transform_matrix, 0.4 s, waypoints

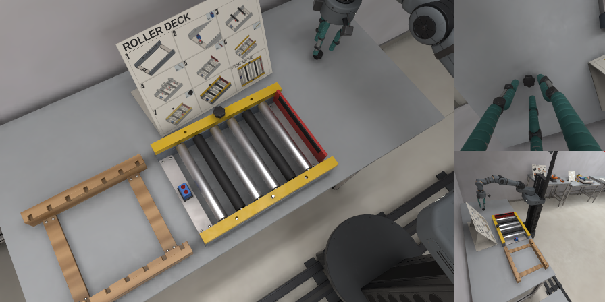R 721 27 916, 0 0 -100, -35 94 0, 50. Base. Camera 240 696 1783, 32 -23 -92, -49 -87 5
matrix: -0.936 -0.352 -0.001 0.721 -0.352 0.936 -0.001 0.027 0.001 -0.001 -1.000 0.916; gripper: 0.050
base: 0.000 0.000 0.000

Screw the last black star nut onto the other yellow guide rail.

matrix: -0.910 -0.414 0.002 0.723 -0.414 0.910 -0.003 0.025 -0.001 -0.003 -1.000 0.870
